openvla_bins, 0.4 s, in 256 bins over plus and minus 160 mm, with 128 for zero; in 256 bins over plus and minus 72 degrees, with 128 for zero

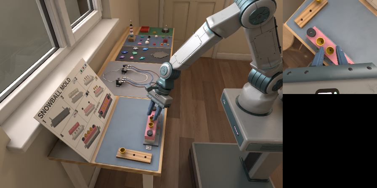R 51 99 880, -31 87 38, -62 -49 61, 31. Base. Camera 740, -3 -76 -64

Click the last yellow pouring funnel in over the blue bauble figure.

93 143 91 127 126 127 79 128 128 128
